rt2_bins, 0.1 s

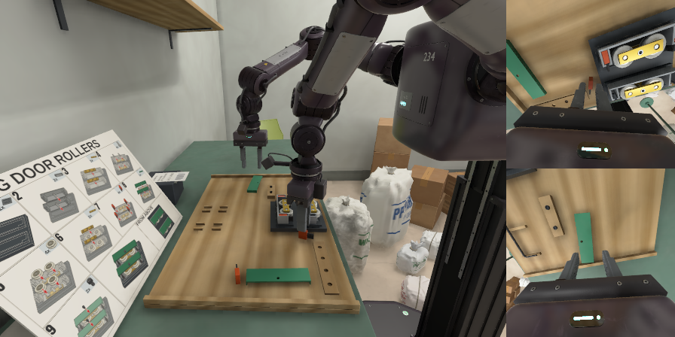R 531 -230 903, 0 0 -100, 99 -12 0, 44. L 387 92 873, 0 0 -100, -40 -92 0, 19. Base. Camera 459 624 1221, 7 -93 -36, -100 -7 -4

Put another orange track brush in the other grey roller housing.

0 128 128 128 128 128 128 153 128 128 125 127 127 130 211 128 128 128
